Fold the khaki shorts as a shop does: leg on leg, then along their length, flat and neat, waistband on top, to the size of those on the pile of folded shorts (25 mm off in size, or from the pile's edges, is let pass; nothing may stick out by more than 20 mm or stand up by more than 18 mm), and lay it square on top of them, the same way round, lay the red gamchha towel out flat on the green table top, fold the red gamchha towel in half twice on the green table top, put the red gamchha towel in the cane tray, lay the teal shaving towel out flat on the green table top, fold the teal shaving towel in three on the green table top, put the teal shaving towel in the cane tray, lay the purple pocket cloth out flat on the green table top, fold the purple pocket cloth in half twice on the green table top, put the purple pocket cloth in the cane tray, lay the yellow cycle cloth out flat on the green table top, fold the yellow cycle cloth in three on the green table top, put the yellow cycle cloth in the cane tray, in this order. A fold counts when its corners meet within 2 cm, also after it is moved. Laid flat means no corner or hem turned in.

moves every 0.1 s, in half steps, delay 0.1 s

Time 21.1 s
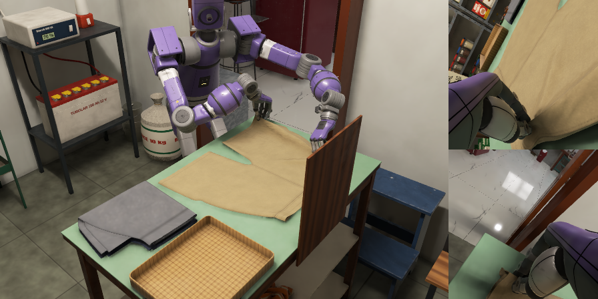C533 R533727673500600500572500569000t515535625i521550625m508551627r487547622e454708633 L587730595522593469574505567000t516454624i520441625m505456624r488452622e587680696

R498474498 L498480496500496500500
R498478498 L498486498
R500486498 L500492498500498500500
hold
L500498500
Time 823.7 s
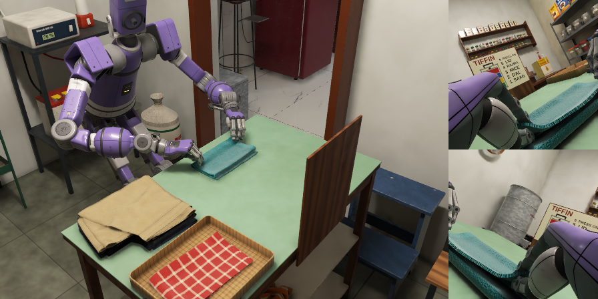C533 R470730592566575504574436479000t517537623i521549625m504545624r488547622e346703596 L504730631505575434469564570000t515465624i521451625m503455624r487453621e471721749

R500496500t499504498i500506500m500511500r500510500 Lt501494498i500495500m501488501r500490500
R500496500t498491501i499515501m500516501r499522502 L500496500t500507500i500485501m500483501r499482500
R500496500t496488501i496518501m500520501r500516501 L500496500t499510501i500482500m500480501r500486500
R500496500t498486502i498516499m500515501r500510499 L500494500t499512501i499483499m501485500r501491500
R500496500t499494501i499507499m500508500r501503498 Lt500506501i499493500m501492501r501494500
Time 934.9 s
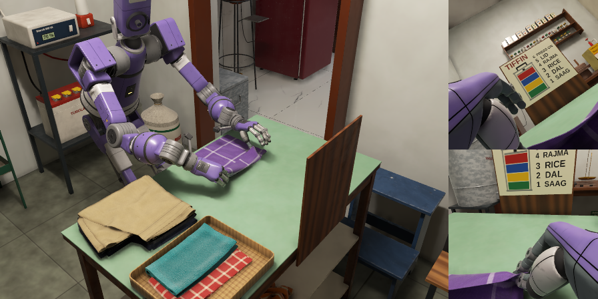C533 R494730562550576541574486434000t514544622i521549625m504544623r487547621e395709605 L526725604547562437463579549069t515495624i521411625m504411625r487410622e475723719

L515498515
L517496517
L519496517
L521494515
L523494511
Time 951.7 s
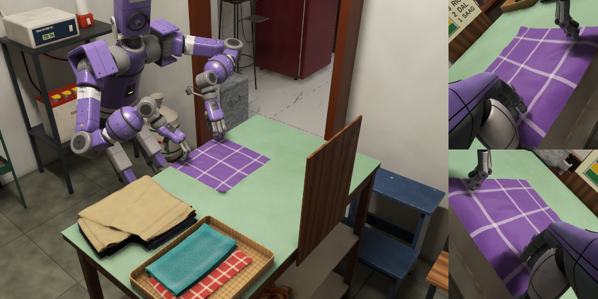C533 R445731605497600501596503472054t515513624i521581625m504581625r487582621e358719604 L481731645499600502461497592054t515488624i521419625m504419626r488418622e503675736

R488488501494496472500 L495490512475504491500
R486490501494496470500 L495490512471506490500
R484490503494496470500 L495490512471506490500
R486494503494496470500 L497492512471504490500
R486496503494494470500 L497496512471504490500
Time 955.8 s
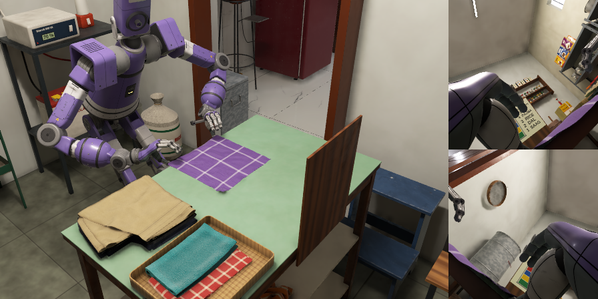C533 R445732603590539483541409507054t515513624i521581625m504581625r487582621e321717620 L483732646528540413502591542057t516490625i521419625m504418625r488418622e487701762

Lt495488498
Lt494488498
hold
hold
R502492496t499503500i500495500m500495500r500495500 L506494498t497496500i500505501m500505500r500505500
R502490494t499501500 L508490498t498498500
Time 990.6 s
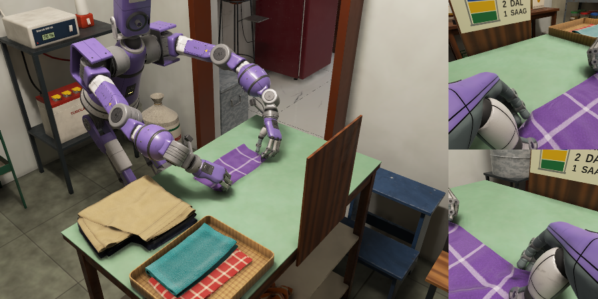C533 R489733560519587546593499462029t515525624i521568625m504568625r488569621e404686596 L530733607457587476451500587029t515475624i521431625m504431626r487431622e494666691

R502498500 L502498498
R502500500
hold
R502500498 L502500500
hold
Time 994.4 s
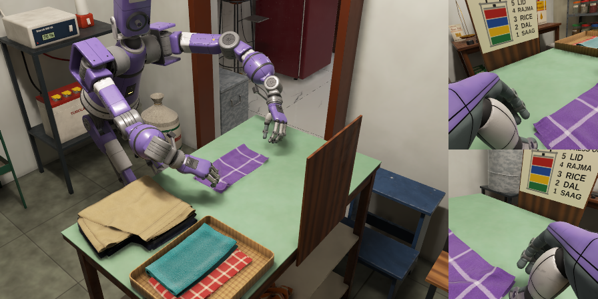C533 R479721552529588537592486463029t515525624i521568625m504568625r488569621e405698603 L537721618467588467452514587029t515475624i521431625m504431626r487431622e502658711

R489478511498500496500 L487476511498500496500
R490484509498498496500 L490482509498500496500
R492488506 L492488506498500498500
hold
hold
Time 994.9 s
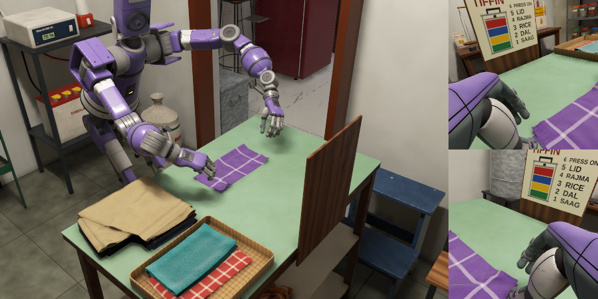C533 R477717554531588536592483464029t515525624i521568625m504568625r488569621e404701604 L535717620469588466452517586029t515475624i521431625m504431626r487431622e503653716

hold
hold
R505500510496496496500 L496500494500494496500
R509500519492490492500e494514504 L489500487501488490500
R514502531487480489500e488518505 L481500479501482484500
R514506537485476487500e488520503 L474502475501480480500
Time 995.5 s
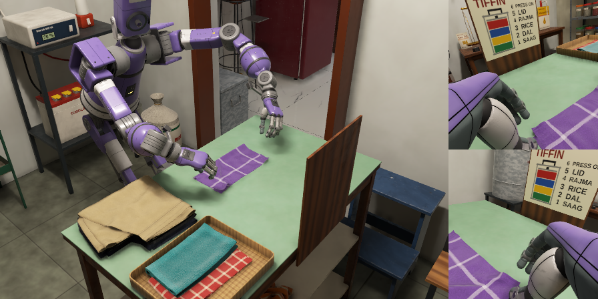C533 R478717557532589534593479469029t515525624i521568625m504568625r488569621e403703605 L534717618474590464448518584029t515475624i521432625m504431626r487431622e502649715

R514508537487476487500e488518503 L477504477501480480500
R512508529489480489500e488512501 L485504483501480482500e482462471
R511506523489480489500e490508499 L489506487501480484500e491486483
R512510527487478489500e490508499 L485516489505476482500e497504490
R512514529485474487500e488508497 L481520487507474480500e501518488
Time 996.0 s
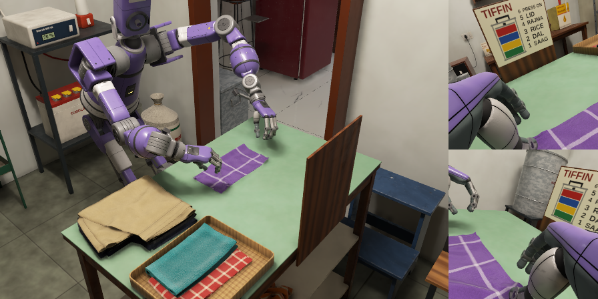C533 R482719565535589530594466491029t515525624i521568625m504568625r488569621e400707605 L530719613496592462438527573029t515475624i521432625m504431626r487431622e499642709

R512516527483472485500e488504495 L481518485505474478500e503530484
R509520523485472485500e494502498 L485520485503474478500e503536480
R509522521485472483500e502498500 L487520487501474478500e500542474
R507524518483472483500e502496502 L487524489501472478500e498546468
R505524514483472485500e508488498 L491524490501474476500e494550464
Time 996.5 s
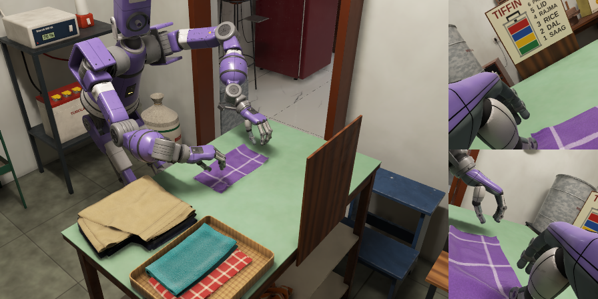C533 R484724571540588526587455519029t515525624i521568625m504568625r488569621e399707605 L526724610522592467429538559029t515475624i521432625m504431626r487431622e499651704

R503526510483472485500 L490528493503474478500e492556462
R502530506487478489500 L494532496503478482500e492556472
R500534502492484492500 L498534498501484486500e493556478
R500534502496492496500 L500536500e495548488
R500528500498498498500 L502528500e498532496
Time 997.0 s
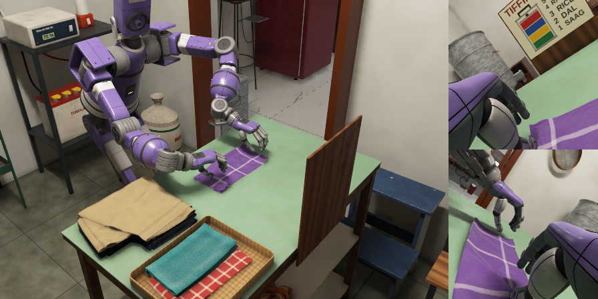C533 R485732573544586525576450541029t515525624i521568625m504568625r488569621e401703604 L525731609542587474426550545029t515475624i521432625m504431626r487431622e497665697

R500520500 L500518500500500500500e500522502
Le500510502
hold
hold
Rt499498500 L500502500
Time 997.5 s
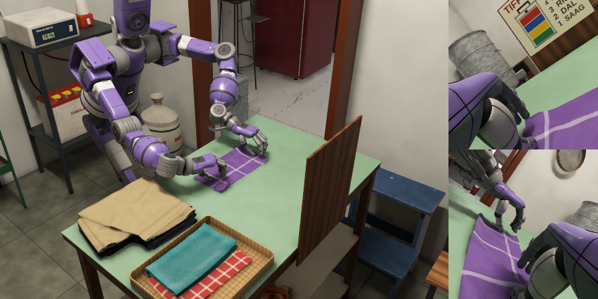C533 R485734573544586524576450541027t516527624i521568625m504568625r488569621e401703604 L525734609543587474426550545028t515474624i521432625m504431626r487431622e497667697

hold
R498502504500502500500 L502502498500502500500
R494502508500506500500t499497501 L508502496500506500500
R487502517500512500500 L513502489500512500500
R481502525500516500500 L517502485500516500500t500502501
R480502531502520500500e448572535 L517502481500520500500
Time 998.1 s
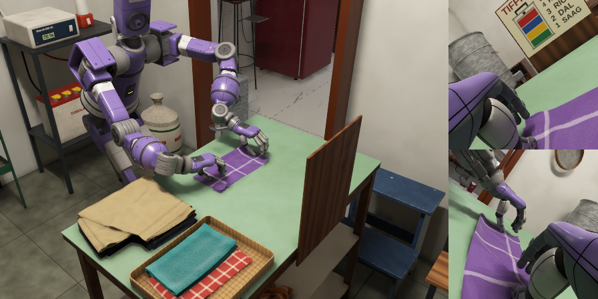C533 R483734575545587521578450537027t514527624i521568625m504568625r488569621e396713609 L527734607541587472429550550028t515474624i521432625m504431626r487431622e497667698

R480502535502520500500t501496501e446562533 L515502479500520500500
R480504537502522500500e446554533 L515502479500520500500
R484504535500522500500t502496500e446544529 L515502477498520498500
R486504537500520500500e450538527 L513502477498520500500t500503500
R486504539502520500500 L509504475500520500500
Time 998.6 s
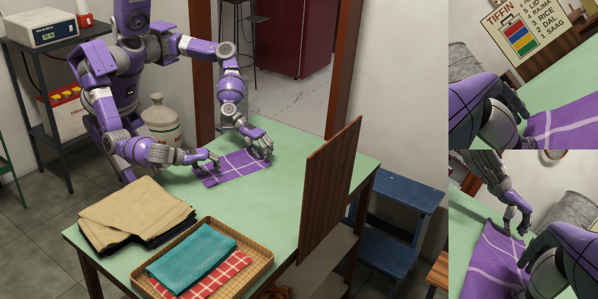C533 R479734583548587512584450522027t514526624i521568625m504568625r488569621e383726616 L530734601536587465439550561028t515474625i521432625m504431626r487431622e498668699

R488502539502520500500t502495501 L507502476500520500500
R490502539502520500500 L505504476500520500500
R492502541500520500500t502495501e464524530 L502504474500520500500
R494504540500520500500t502496501e464520526 L498504474500520500500
R496504538500520500500e470520528 L496502474498520500500
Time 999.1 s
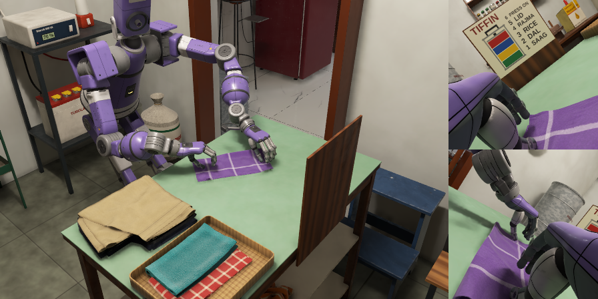C533 R476734593550587503586450507028t515525624i521568625m504568625r488569621e374733625 L531734595529587460451549572028t514474624i521432625m504431626r487431622e497669697

R498504540502520500500e476518530 L496502474498520500500t501503501
R500504540502520500500e476514528 L496502474498520500500
R501504542502520500500e480512527 L492502472500520500500t502502501
R503504542500520500500e486512529 L490504475500520500500
R505504542500520500500e492514533 L486504475498520500500
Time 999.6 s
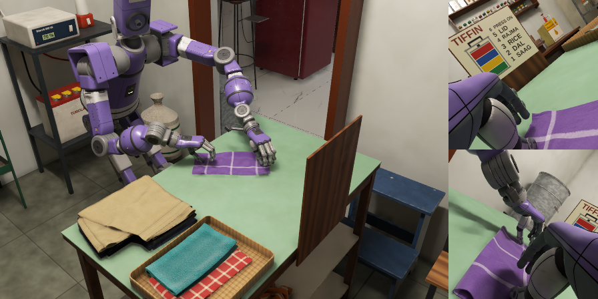C533 R476734602550587495586450491028t515526624i521568625m504568625r488569621e369736632 L530734589521587455464549579029t514475625i521432625m504431626r487431622e495673694

R508504540500520500500e498512534 L485504477498520500500
R510504539500522500500e502510536 L483504477498520500500
R510504539500522500500t502495501e506510538 L481504477500520500500t502503500
R512504539502522500500e510510539 L481504477500520500500
R514504539502520500500e514508539 L479502477500522500500t502504500
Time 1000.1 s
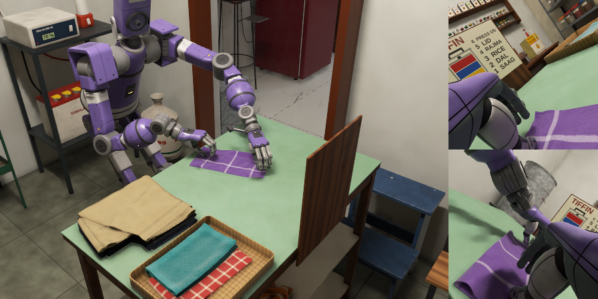C533 R478734612548587485583450475028t515526624i521568625m504568625r488569621e371739641 L526734583513587452479549584027t515474624i521432625m504431626r487431622e492679691

R516504535500520500500t501495501e516504537 L477504479498520500500
R514504533500520500500t501495501e516504533 L477504483498518502500
R514504527500516500500e514502527 L479504487498514502500
R509504517500510500500e509502517 L487502491500510500500t501504501
Rt501495501
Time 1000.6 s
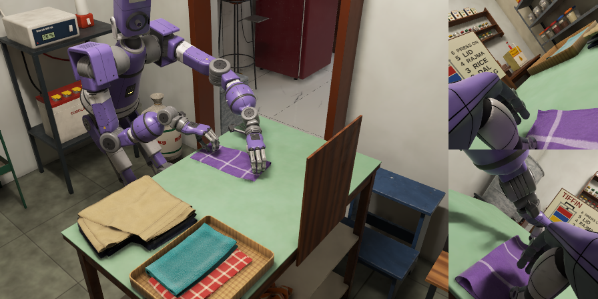C533 R481734619545586478578450463028t515525625i521568625m504568625r488569621e375740648 L520734579505587450492550586028t516474624i521432625m504431626r487431622e489682687

hold
L498504498
hold
R500504502 L496504500
R498504504e494500492 L492504500t500504501
R495504510e487500489 L488502505
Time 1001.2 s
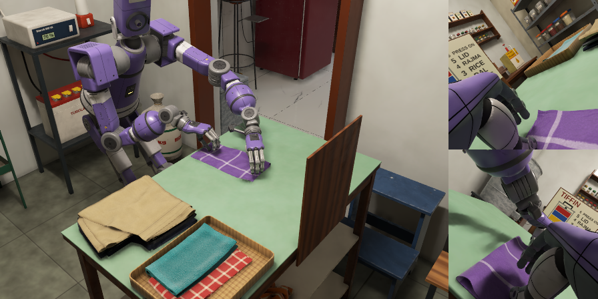C533 R481734620545586478578450462028t515526625i521568625m504568625r488569621e375740648 L519734579504587451493549587028t515474624i521432625m504431626r487431622e489682688

R489504513e483500489 L484502507
R487504515e481502491 L483502509t501505501
R485504517e481502491 L481502511
R485504517t500494500e483500491 L481502511
R487504517e483500491 L483502511
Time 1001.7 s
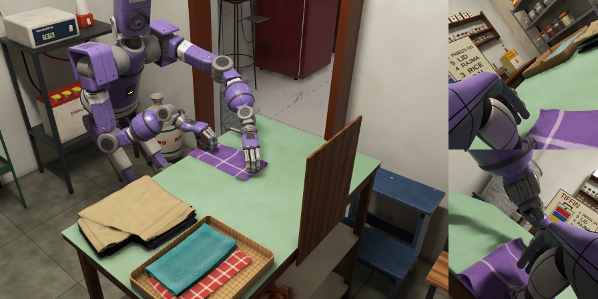C533 R478734624545586477578450462028t516526625i521568625m504568625r488569621e371740645 L515734582505587451493550587028t515474624i521432625m504431626r487431622e493680693

R489504513e485500489 L483502509
R491504511e487498487 L486502507t501505501
R492504508t499495501e491498488 L490502505
hold
L498504500
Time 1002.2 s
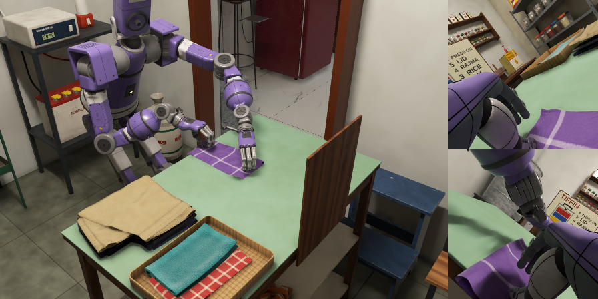C533 R476734627545586477578450462028t515526624i521568625m504568625r488569621e368739643 L513734584505587451493550587028t515475625i521432625m504431626r487431622e495678695

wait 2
R500494498e503498490 L500494500t502505501
R500484498e507496480 L500486500
R500478500t500496501e509494475 L500478498
R500480500t500502500e509492475 L498476498t499498500
R500486500t501504499e507494484 L500484500t499496499
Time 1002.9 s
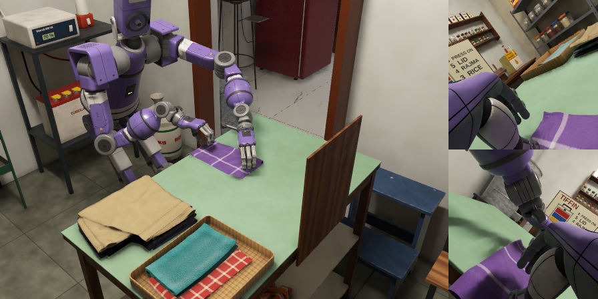C533 R476731627545586478578450462033t515520625i521568625m504568625r488569621e370738639 L512731583504587451493550587033t517479625i521432625m504431626r487431622e495675696

Rt500505499 L500494500
Lt499498499
hold
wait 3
L498500498
hold
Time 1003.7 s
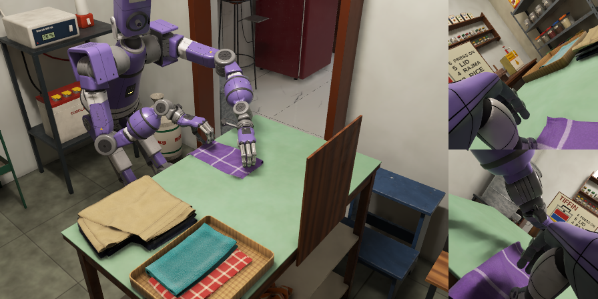C533 R476730627545586478578450462028t515525624i521568625m504568625r488569621e370738638 L512730583504587451493550587029t515475624i521432625m504431626r487431622e495674696

hold
hold
R494496500500498498500t500494500i500506500m500506500r500506500 L499496514498500500500t500505500i500494500m500495500r500494500
R488494501498496496500t500488500i500512500m500512500r500512500 L498490530496498500500t500511500i500489500m500489500r500489500
R480494503498494492500 L497484548494496498500t500511500i500489500m500489500r500489500
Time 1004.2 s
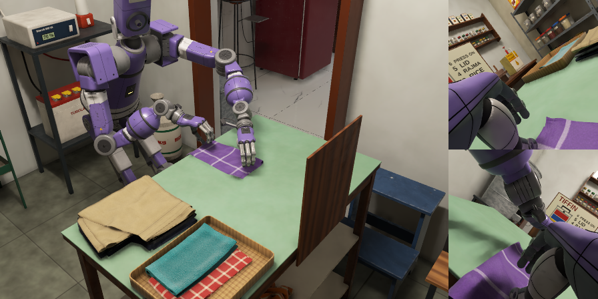C533 R475729627546586478577449463038t515520624i521574625m504574625r488574621e369738637 L512729586505586450493551586038t515479624i521426626m504427626r487426622e497674699

R474494504497492490500 L492482561492496498500
R472492504497492490500 L490482567492496498500
R472492504495490490500 L488484567492498500500
R474496502496490492500 L484486563492498500500
R476498501496492492500 L480488559492496498500
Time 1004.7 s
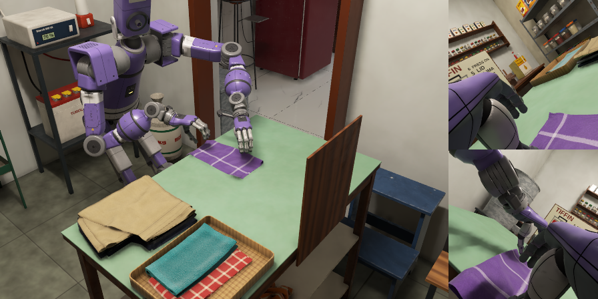C533 R468727628555581479576441471052t515513624i521580625m504580625r488581621e357737634 L509724602507582444490557582052t515487624i521420625m504420626r487420622e503673719

R478498501497492490500 L473490556492496498500e506502560
R478500501497490490500 L469496554492496500500e501506558
R478500499497490490500 L463498548492496500500
R480502497497492490500 L459500545492496498500
R482506497497492490500 L457504545492498498500
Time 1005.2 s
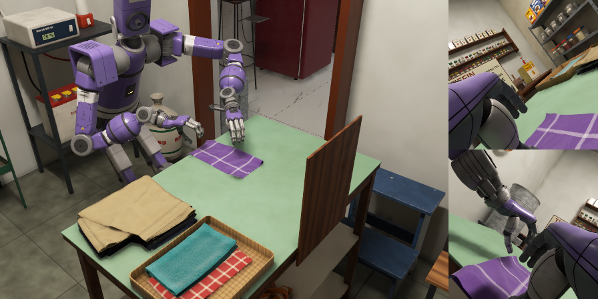C533 R463727628563575482572434479052t515513624i521580625m504580625r488581621e345734632 L501723615511578438488563577052t515487624i521420625m504420626r487420622e503676734

R484506497497492488500 L455502547492498498500
R484508497497492488500 L453504549492498498500
R484510497497492490500 L451504547490496499500e491518543
R484510495497492490500 L451506547490496499500e488518539
R486510497497492490500 L451504545492496498500
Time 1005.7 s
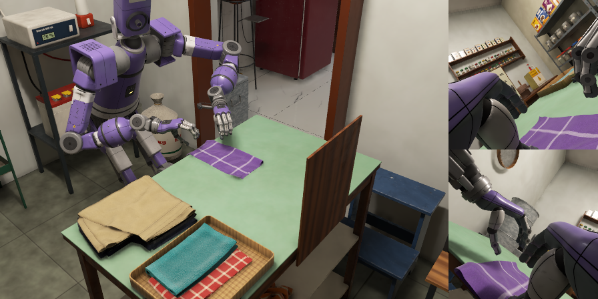C533 R459729627571568485567427485052t515513624i521580625m504580625r488581621e336731631 L489723628514572432486569571052t515487624i521420625m504420626r487420622e501682745

R486512497497492488500 L451504545492498498500
R488516499497492488500 L453508545492498498500
R488516501497494488500 L454510541488498497500
R490520501493494486500 L454514541486496495500e483528523
R490526503489494481500 L454528539481496491500e481538517
